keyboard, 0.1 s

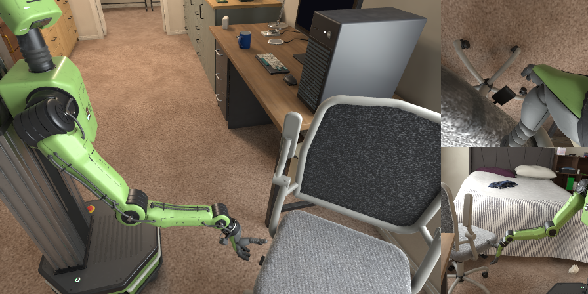R 150 922 534, 93 31 -19, -28 95 16, 96, tips 15 -36 106, 21 130 107, 4 130 108, -13 131 104. Camera 1377, 0 63 78, 100 -1 0

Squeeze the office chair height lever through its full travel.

> d8 s4
